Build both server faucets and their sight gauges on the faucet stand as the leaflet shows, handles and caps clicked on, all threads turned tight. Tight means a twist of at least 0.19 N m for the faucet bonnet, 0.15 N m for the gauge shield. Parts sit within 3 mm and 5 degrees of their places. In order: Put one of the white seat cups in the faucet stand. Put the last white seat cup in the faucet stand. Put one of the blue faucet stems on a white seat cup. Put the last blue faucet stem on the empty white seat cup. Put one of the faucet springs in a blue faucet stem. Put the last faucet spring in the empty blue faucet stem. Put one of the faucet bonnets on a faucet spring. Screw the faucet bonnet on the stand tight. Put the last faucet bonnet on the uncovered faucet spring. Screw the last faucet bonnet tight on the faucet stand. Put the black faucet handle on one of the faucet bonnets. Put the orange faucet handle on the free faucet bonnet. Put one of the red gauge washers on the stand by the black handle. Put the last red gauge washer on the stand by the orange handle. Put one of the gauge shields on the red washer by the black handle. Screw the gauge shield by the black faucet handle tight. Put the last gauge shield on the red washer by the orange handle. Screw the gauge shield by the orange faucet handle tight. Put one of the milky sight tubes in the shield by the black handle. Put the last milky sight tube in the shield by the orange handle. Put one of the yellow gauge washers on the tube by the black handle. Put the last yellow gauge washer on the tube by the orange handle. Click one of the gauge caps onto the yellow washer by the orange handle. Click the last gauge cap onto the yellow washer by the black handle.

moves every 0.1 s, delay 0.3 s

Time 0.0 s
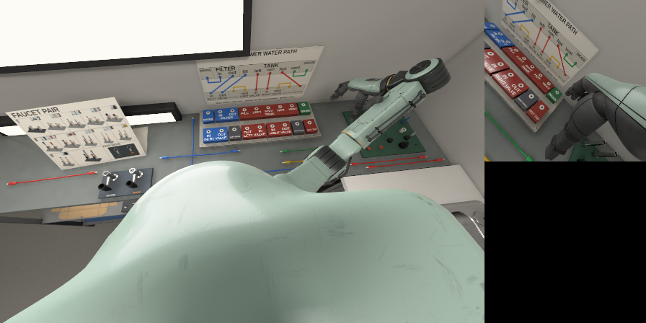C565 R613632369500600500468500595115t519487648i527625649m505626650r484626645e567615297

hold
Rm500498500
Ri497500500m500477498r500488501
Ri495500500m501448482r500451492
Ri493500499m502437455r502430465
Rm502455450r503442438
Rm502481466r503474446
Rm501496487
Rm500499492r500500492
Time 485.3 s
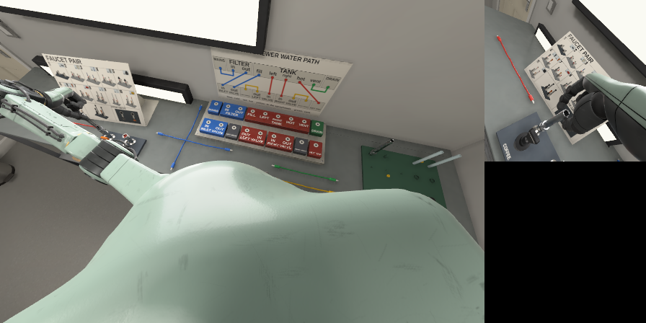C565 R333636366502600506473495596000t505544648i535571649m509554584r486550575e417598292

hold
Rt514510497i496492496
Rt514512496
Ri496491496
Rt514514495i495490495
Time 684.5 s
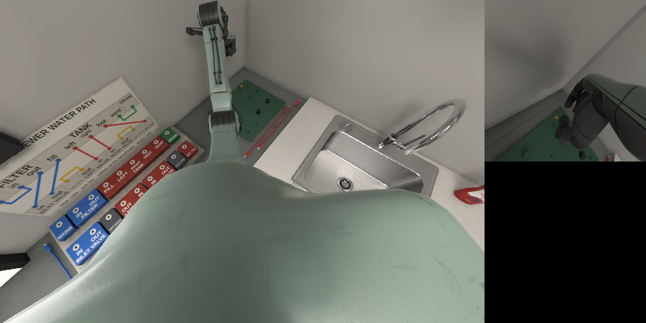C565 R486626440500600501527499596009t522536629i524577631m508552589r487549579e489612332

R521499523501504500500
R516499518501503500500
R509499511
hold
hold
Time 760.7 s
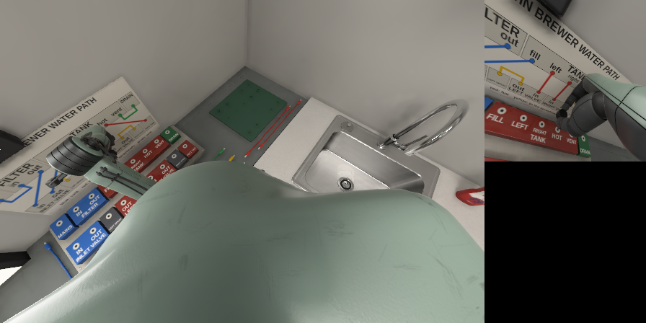C565 R383631318489598514439482578008t520539648i521578650m508554576r487552567e456649266

B500500539
B500500544
R500500499 B500500548
B500500553
B500500557
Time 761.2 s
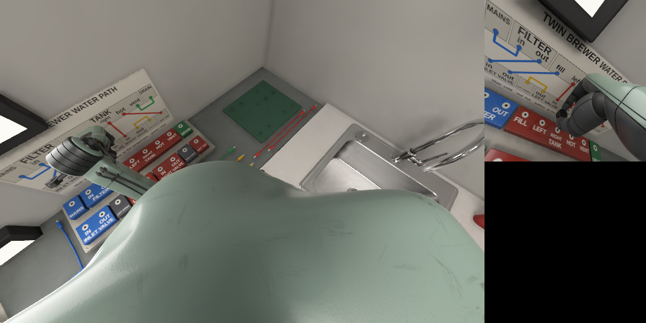C565 R383631318489598514440482578008t520539648i521578650m508554576r487552567e456649266

B500500559
B500500562
B500500565
Rt500509497 B500500567
B500500568
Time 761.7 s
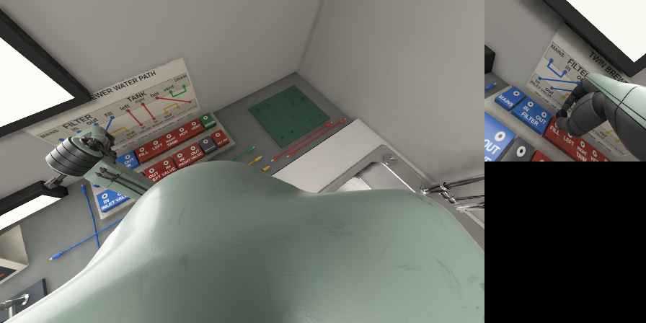C565 R383631317489598514440482578008t520539648i521578650m508554576r487552567e457649266

B500500568
B500500568
B500500567
B500500566
B500500565
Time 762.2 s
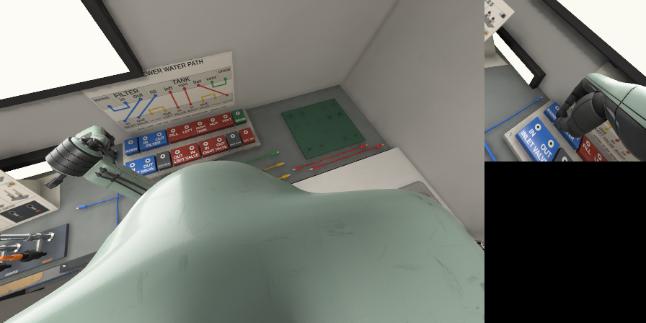C565 R383631317489598514440482578008t519539648i521578650m508554576r487552567e457649266

B500500562
B500500559
B500500556
B500500553
B500500548
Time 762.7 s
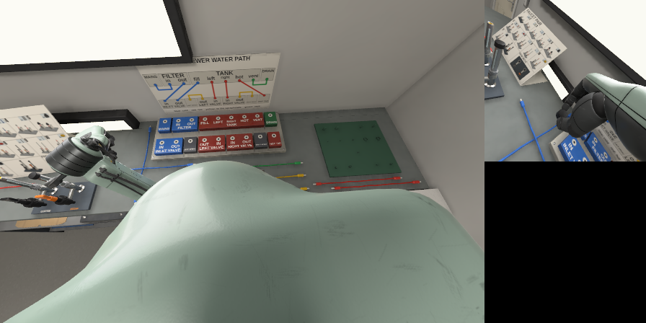C565 R383631317489598514440482578008t519539648i521578650m508554576r487552567e457649266

B500500543
B500500538
B500500533
B500500528
B500500522
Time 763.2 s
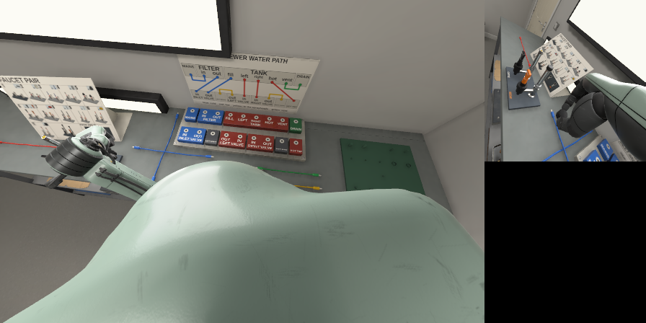C565 R383631317489598514440482578008t519539648i521578650m508554576r487552567e457649266

R500500501 B500500515
R501500501 B500500509
hold
hold
R499499501
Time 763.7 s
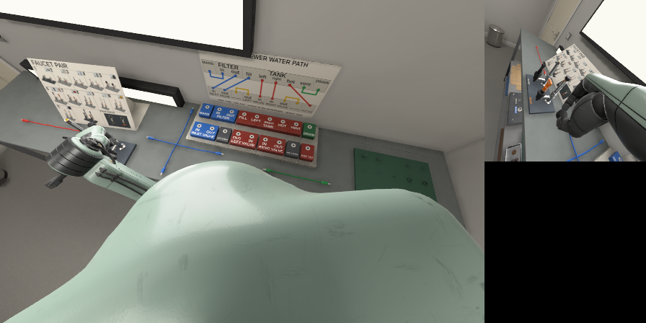C565 R383631318489598514440482578008t519539648i521578650m508554576r487552567e457649267

R490496507
R480493514499500499500
R470491521498500498500
R463488527498500499500
R458487531498500499500
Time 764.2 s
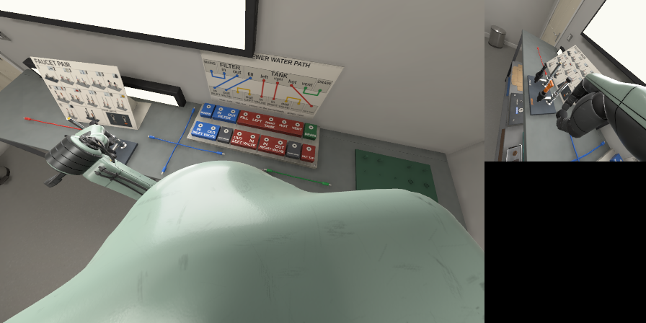C565 R381630319489598514439482578008t519539648i521578650m508554576r487552567e455648268

R454486533498500499500
R455487533498500499500
R456490531498500499500
R459493528498500499500
R462495526498500499500
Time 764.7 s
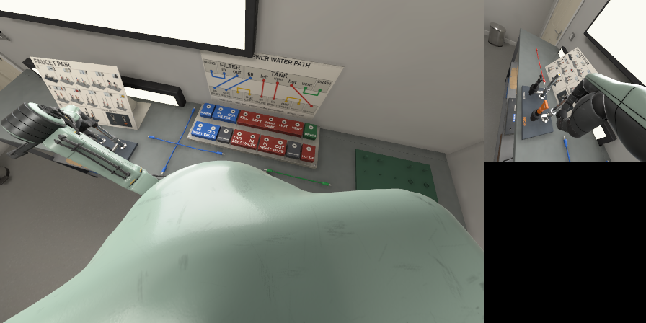C565 R361624334493599509439489578008t519539648i521578650m508554576r487552567e438634279

R465497524498500500500
R468501523499500500500
R470504521499500500500
R473505519499500500500
R476505517499500500500
